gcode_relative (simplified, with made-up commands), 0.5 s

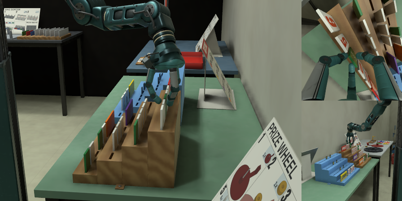R 415 -445 201, 0 0 -100, -18 98 0, 26, tips 0 -21 154, 19 11 153, -19 11 153. Base. Camera 143 -1437 519, 21 93 -30, 97 -22 -1

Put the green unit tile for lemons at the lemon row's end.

G91 G1 X0.0 Y0.0 Z0.0 A0.0 B0.0 C0.0 S0.0
M100 (thumb) 0.0 4.8 -1.1
M100 (index) -10.5 -5.5 -4.5
M100 (middle) 5.1 -2.4 -1.0
